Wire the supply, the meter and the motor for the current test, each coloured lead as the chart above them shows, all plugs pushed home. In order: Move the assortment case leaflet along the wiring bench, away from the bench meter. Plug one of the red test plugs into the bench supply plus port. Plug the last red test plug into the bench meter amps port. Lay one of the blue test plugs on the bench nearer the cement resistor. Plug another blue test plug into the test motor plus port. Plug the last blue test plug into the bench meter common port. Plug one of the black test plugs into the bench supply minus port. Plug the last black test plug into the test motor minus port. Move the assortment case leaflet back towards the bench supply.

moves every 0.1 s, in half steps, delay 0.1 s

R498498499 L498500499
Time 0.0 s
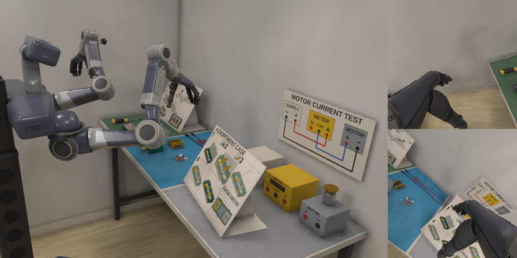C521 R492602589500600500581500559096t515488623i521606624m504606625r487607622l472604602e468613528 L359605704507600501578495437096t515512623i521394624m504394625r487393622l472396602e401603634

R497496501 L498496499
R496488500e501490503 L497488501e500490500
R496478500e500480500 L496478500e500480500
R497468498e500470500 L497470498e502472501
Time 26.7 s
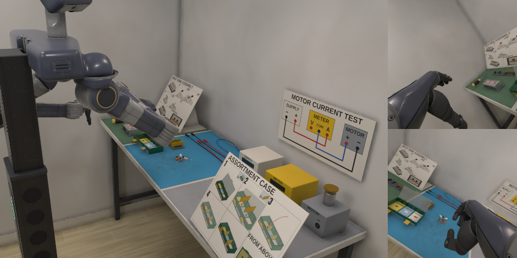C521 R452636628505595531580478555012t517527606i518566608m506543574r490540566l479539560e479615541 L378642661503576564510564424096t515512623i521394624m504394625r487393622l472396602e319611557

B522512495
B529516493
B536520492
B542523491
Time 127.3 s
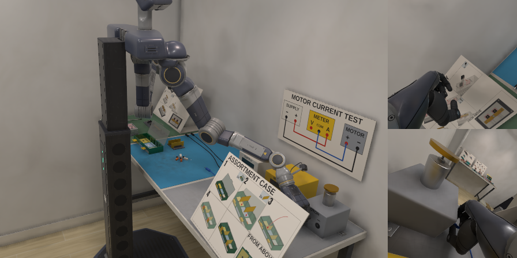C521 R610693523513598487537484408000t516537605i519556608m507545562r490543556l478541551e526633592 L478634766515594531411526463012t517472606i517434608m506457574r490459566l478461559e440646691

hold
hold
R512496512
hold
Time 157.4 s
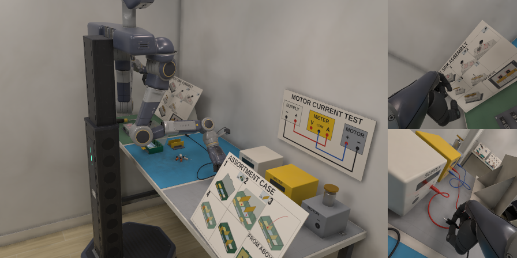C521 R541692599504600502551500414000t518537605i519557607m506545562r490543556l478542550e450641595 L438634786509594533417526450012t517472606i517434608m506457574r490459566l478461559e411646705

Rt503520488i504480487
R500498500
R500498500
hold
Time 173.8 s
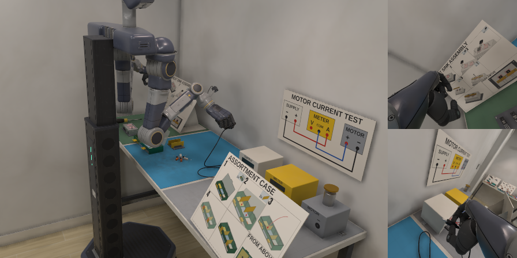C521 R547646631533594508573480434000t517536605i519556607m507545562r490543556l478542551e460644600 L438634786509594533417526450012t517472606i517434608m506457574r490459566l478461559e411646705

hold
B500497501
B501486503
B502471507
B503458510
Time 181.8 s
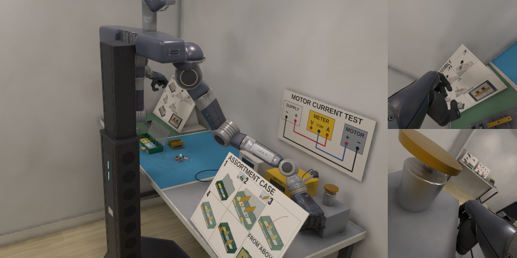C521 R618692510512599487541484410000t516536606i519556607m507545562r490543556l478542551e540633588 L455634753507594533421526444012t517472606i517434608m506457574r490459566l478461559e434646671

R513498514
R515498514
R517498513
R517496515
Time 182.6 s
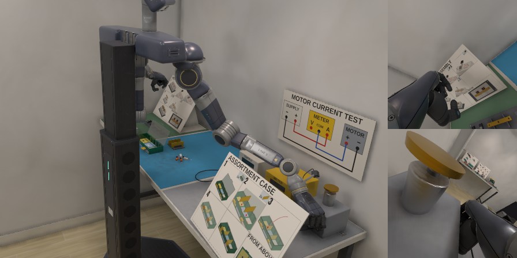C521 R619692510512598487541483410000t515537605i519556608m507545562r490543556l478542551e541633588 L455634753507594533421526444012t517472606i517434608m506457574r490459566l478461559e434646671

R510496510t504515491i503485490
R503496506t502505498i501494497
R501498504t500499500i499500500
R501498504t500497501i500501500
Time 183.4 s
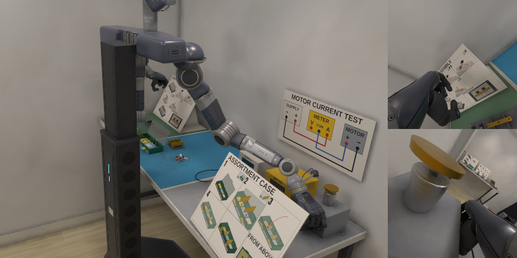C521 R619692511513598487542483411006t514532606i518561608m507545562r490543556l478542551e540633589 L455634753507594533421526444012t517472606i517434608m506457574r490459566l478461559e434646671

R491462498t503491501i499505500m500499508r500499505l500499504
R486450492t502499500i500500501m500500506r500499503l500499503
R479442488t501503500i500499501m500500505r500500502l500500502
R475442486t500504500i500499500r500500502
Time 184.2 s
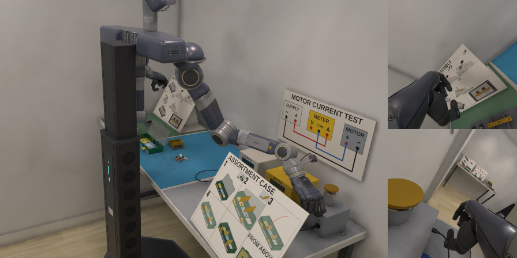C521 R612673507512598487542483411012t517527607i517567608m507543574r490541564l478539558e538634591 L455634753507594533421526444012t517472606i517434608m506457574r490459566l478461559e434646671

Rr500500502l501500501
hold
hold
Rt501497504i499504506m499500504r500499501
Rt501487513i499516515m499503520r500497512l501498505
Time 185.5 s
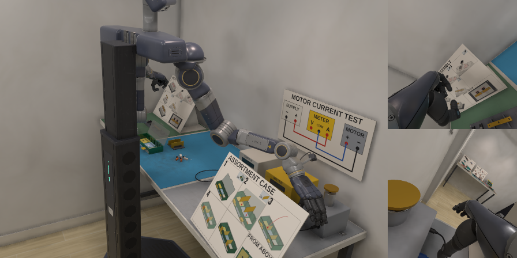C521 R612673507512598487542483411096t516488623i521604625m504606626r487606622l472601604e538634591 L455634753507594533421526444012t517472606i517434608m506457574r490459566l478461559e434646671

R496464503497496496500t499512502i500488501m500488500r500488500l500490504
R495434505493490493500t500515501m500488500r500489500l501490504
R492412510488484488500t500512500i500492499m500488500r500489500l500491503
R491400516485478485500t500509500i500492499m500488500r500488500l500488501
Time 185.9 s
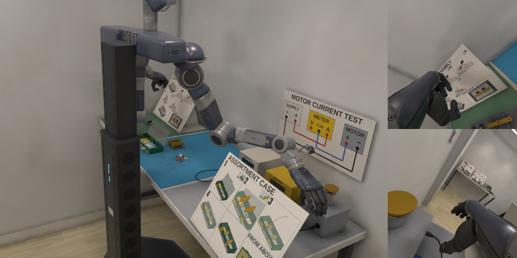C521 R612660508519597482547475415074t515503625i521592626m504593625r487592622l472590608e535636592 L455634753507594533421526444012t517472606i517434608m506457574r490459566l478461559e434646671

R488396523485476483500t500511500i500490500m500488500r500489500l500486501
R487394529484476481500t500512500i500489500m500488500r500488500l500494500
R486398535484476481500t500510500i500489500m500490500r500495500l500497500
R485402537486476480500t500502500i500496500m500495500r500495500e476510502
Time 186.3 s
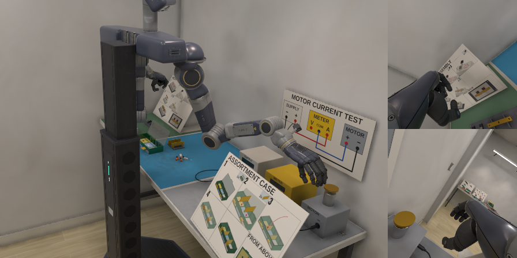C521 R610637514536590475557458429047t515516625i521579626m504577625r488578622l472579609e527640592 L455634753507594533421526444012t517472606i517434608m506457574r490459566l478461559e434646671

R485410539490478481500t500502500i500496500m500497500r500497500e482506501
R485422539491482485500e486506499
R487440531494488489500t501512498i500492499m500496499
R492458522497492493500t500504500i500497500m500499500
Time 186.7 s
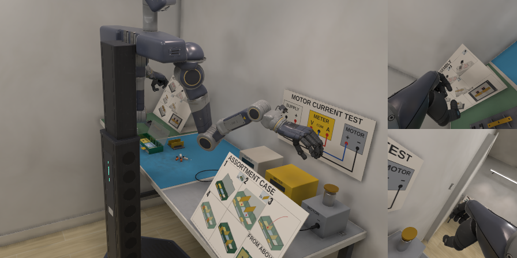C521 R608619523549583474560446441039t515519624i521574625m504574625r488575622l472577609e524641592 L455634754507594533421526444012t517472606i517434608m506457574r490459566l478461559e434646671

R496478513499496496500t499500500i500501500
Rt499496500
R498500498m500501500
Rt500499500
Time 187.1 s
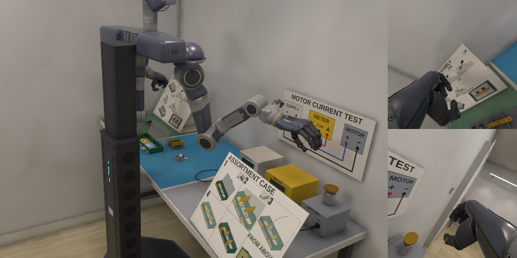C521 R608617525551582475560445442040t515519624i521575625m504574625r488575622l472577609e524641592 L455634754507594533421526444012t517472606i517434608m506457574r490459566l478461559e434646671

hold
hold
R497498496
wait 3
B498499499
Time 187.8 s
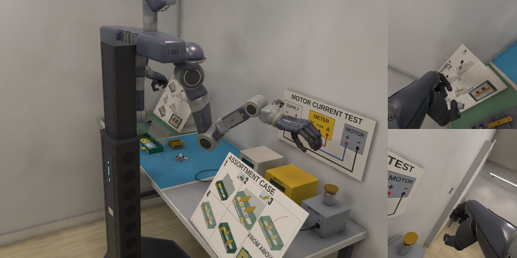C521 R608617524551582475560445442040t515519624i521575625m504574625r488575622l472577609e524641592 L455634754507594533421526444012t517472606i517434608m506457574r490459566l478461559e434646671

B491498497
B481495495
B472493493
B464491490
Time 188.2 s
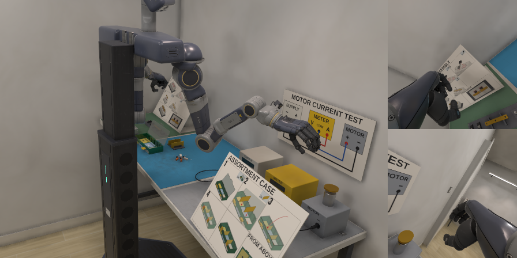C521 R602616517551582474560445442040t515519624i521575625m504574625r488575622l472577609e519641585 L453635748508594533420526445012t517472606i517434608m506457574r490459566l478461559e430646665

B457489488
B451487486
B445486484
B441485483
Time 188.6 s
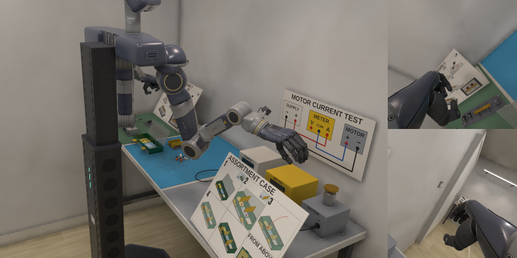C521 R583617492550582472557445439040t515519624i521575625m504574625r488575622l472577609e504641565 L445634730509594533418526449012t517472606i517434608m506457574r490459566l478461559e418646648

B438484483
B436484482
B435484482
B436484482
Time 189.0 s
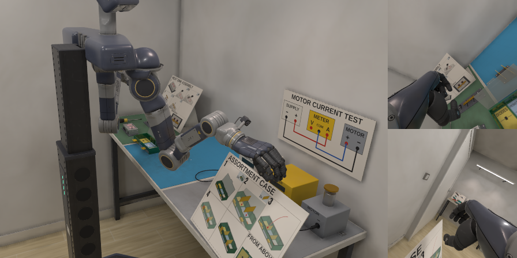C521 R558617462548582469553445436040t515519624i521575625m504574625r488575622l472577609e483641539 L432634707511594532415526454012t517472606i517434608m506457574r490459566l478461559e402646627

B438484482
B441485483
B445487485
B451488486
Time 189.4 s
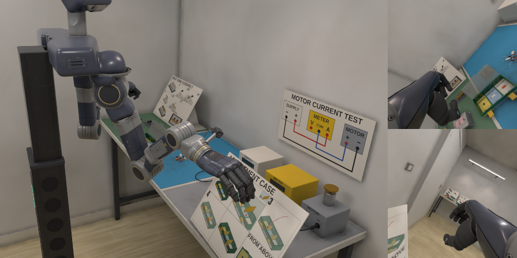C521 R532617435546582467550445433040t515519624i521575625m504574625r488575622l472577609e462641516 L420634686513594532413526458012t517472606i517434608m506457574r490459566l478461559e385646609

B458489488
B465491490
B473493492
B482495495
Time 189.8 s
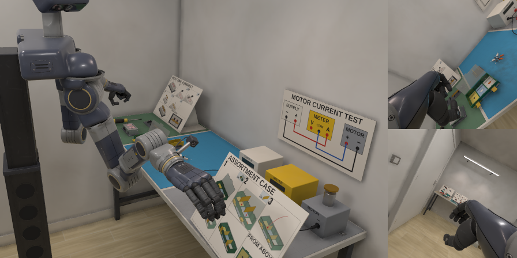C521 R516616419546582466548445432040t515519624i521575625m504574625r488575622l472577609e448641503 L412634674514594532412526461012t517472606i517434608m506457574r490459566l478461559e375646598

B492498498
hold
hold
hold
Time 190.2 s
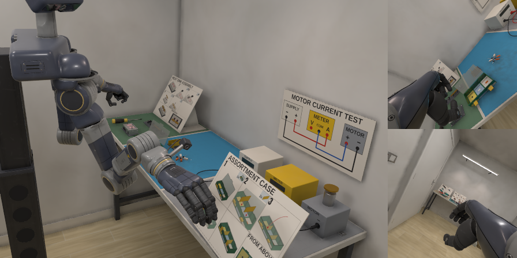C521 R514617418545582465548445431040t515519624i521575625m504574625r488575622l472577609e446641501 L411634673514594531411526461012t517472606i517434608m506457574r490459566l478461559e374646596

hold
hold
R512498525506486504500
R538498560511472511500
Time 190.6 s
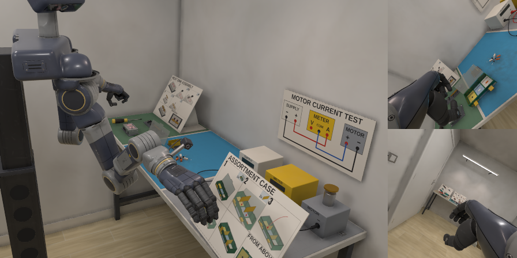C521 R516617420546583469551447433040t515519624i521575625m504574625r488575622l472577609e447640501 L411634673514594531411526461012t517472606i517434608m506457574r490459566l478461559e374646596

R555496581514458518500
R562498594514448524500
R563496597514442529500
R563496595513438531500
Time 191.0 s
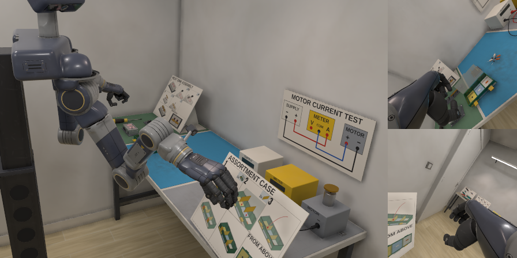C521 R529617442537593494581465453040t515519624i521575625m504574625r488575622l472577609e460634499 L411634673514594531411526461012t517472606i517434608m506457574r490459566l478461559e374646596

R562498594509438533500
R564498593505438535500
R565498595501438534500
R564500599497438534500
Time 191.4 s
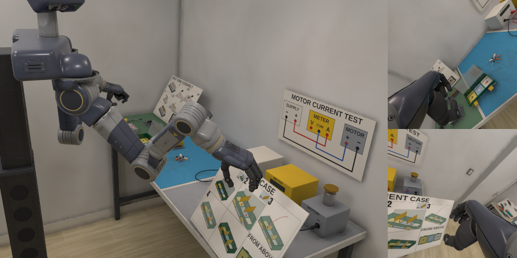C521 R543617463509599509600491497040t515519624i521575625m504574625r488575622l472577609e475622496 L411634673514594531411526461012t517472606i517434608m506457574r490459566l478461559e374646596

R564504604493438531500
R565504605491440530500
R563508602487446527500
R558512595487452521500
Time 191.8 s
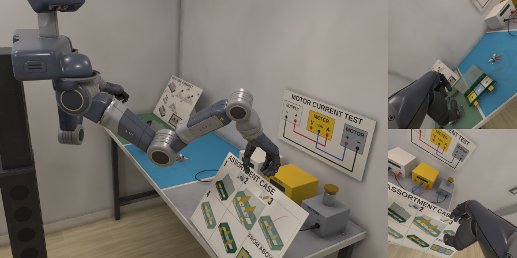C521 R557618486481598499589517541040t515519624i521575625m504574625r488575622l472577609e486606496 L411634673514594531411526461012t517472606i517434608m506457574r490459566l478461559e374646596

R544518575488464513500
R528518553492476507500
R513512527496488502500
R503504507
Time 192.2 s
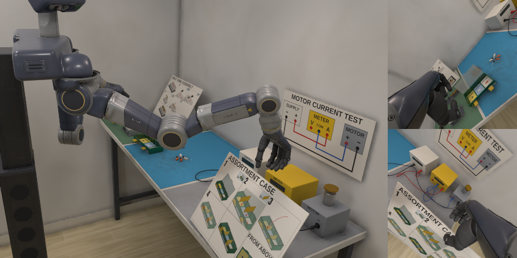C521 R564622498474596488577528557040t515519624i521575625m504574625r488575622l472577609e490596498 L411634673514594531411526461012t517472606i517434608m506457574r490459566l478461559e374646596

hold
hold
hold
hold
R498498501
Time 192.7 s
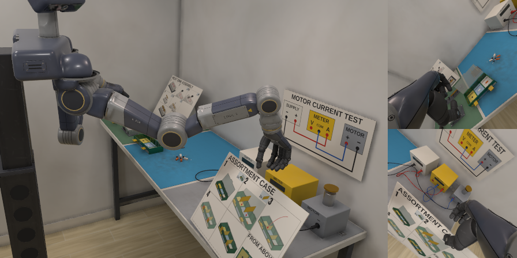C521 R564622498475596488578527557040t515519624i521575625m504574625r488575622l472577609e490597498 L411634673514594531411526461012t517472606i517434608m506457574r490459566l478461559e374646596

R499496503
hold
hold
hold
R494526496t500505500i500495500m500495500r500494500l500492500
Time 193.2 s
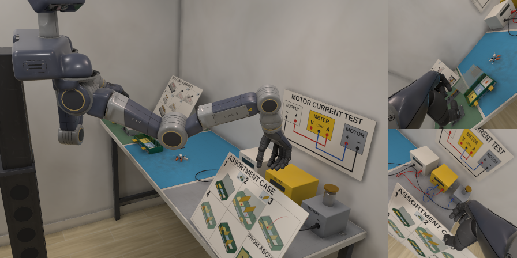C521 R564622498475596488578527557040t515519624i521575625m504574625r488575622l472577609e490597498 L411634673514594531411526461012t517472606i517434608m506457574r490459566l478461559e374646596

R489550494l500491500
R486554493i500495500m500495500r500494500l500496500
R486548493t500504500i500495500m500495500r500495500l500497500
R489540494
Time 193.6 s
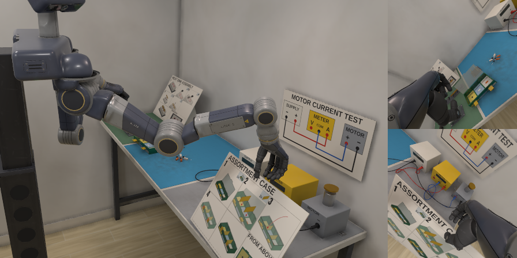C521 R562633497475596488578527557028t515524624i521568625m504568625r488568622l472570609e486605498 L411634673514594531411526461012t517472606i517434608m506457574r490459566l478461559e374646596

R490528497t500504500
R493514499t501506498i500496499m500498499
Rt500502500i500499500m500499500
Rt500504499i500497499m500498499
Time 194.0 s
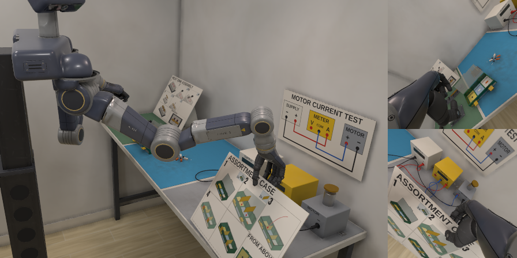C521 R561637496475596488578527557019t515530623i520564625m504565625r488566622l472568609e485607498 L411634673514594531411526461012t517472606i517434608m506457574r490459566l478461559e374646596

Rt501509498i500495499m500497500
Rt500498501i501501501m500501501
Ri501503501m500502501
hold
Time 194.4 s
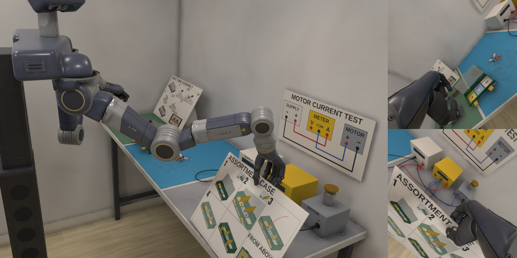C521 R561637496475596488578527557019t515531624i521564626m504565625r488566622l472568609e485607498 L411634673514594531411526461012t517472606i517434608m506457574r490459566l478461559e374646596

R496498500i500501500
hold
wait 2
Rt500506500i500495500m500495500r500494500l500494500
hold
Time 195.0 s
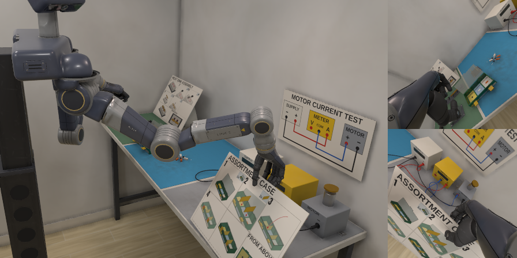C521 R561637496475596488578527557022t515528625i521565626m504565626r488565622l472568609e485607498 L411634673514594531411526461012t517472606i517434608m506457574r490459566l478461559e374646596

Rt500506500i500494500m500494500r500494500l500494500
Rt500505500i500494500m500494500r500494500l500494500
Rt500505500i500494500m500494500r500494500l500494500
Rt500505500i500494500m500494500r500494499l501494500
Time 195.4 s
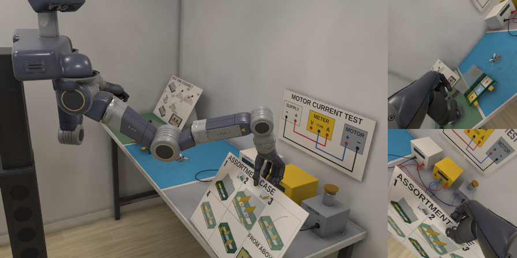C521 R561637496475596488578527557006t515536625i521557626m504558626r488557622l472559610e485607498 L411634673514594531411526461012t517472606i517434608m506457574r490459566l478461559e374646596

Rt500506500i500494500m500494500r500495499l501495500
Rt500508497i499495498m500498499r500495500l500495500
Rt502523490i499488494m500496497
Rt505535480i498481489m501493494
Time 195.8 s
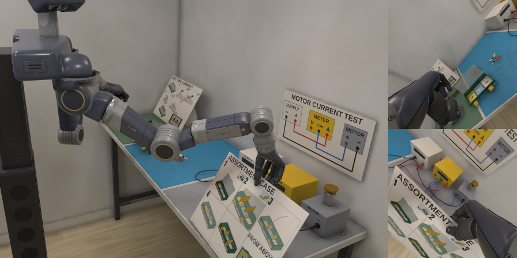C521 R561637496475596488578527557000t515539625i521554626m504553625r487551622l472553610e485607498 L411634673514594531411526461012t517472606i517434608m506457574r490459566l478461559e374646596

Rt505536479i498478489m501491495r501494497
Rt504535480i497476489m501490495r502492496l501498500
Ri497476488l501497499
hold
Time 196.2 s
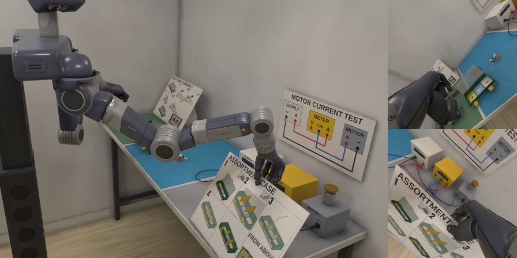C521 R561638496475596488577527557000t516542624i522554626m505552625r488550622l472550610e485607498 L411634673514594531411526461012t517472606i517434608m506457574r490459566l478461559e374646596

R497496499500500500500
hold
hold
R485490495502500495500e491514510
R471482488505500487500
